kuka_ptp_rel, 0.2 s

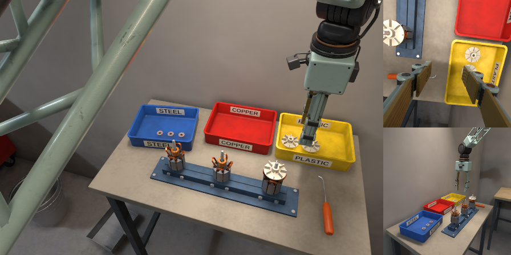R joints 40 51 77 0 51 -112, 749 -611 170, 2 -2 -100, 95 -31 3, 70. Torso joints 210. Base. Camera 212 -343 701, 72 6 -69, 3 -100 -6

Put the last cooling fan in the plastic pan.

PTP_REL {A1 -0.03, A2 -4.06, A3 7.19, A4 0.00, A5 -3.14, A6 0.04}
